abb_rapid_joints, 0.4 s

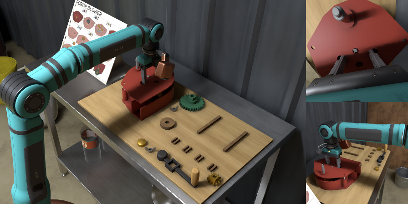R joints -14 5 89 0 86 94, 690 151 113, 0 0 -100, 99 17 0, 68. Base. Camera 47 -880 959, 42 66 -63, 84 -54 0
MoveAbsJ [-13.6,4.6,89.0,-0.1,86.2,93.7], vmax, fine, tool0;
g_MoveTo 67.8;
Set_base [0.0,0.0,0.0];

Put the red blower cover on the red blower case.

MoveAbsJ [-13.5,4.6,89.8,0.1,85.7,93.7], vmax, fine, tool0;
g_MoveTo 57.7;
Set_base [0.0,-0.1,0.0];
